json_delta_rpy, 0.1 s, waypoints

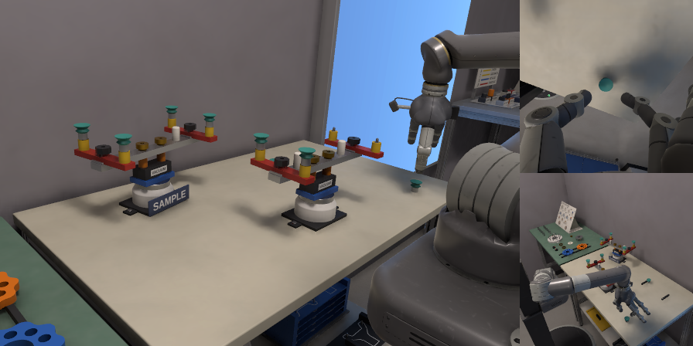R 367 -452 91, 2 -5 -100, 42 -91 6, 48, tips 0 -36 176, 30 124 157, 0 35 178, -30 125 157. Base. Camera -74 634 428, 64 -68 -34, -71 -70 6

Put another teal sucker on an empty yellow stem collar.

{"arm": {"position": {"x": 0.6, "y": -0.3, "z": -7.9}, "rotation": {"roll": -0.3, "pitch": -0.2, "yaw": 0.0}, "grip": 0.32, "thumb": {"thumb_x": 0.0, "thumb_y": -0.1, "thumb_z": -0.1}, "index": {"index_x": 0.0, "index_y": -0.3, "index_z": 0.4}, "middle": {"middle_x": 0.0, "middle_y": 0.8, "middle_z": 0.4}, "ring": {"ring_x": 0.0, "ring_y": 0.1, "ring_z": -0.1}}, "base": {"forward": 0.7, "left": -0.1, "turn_left": 0.0}}
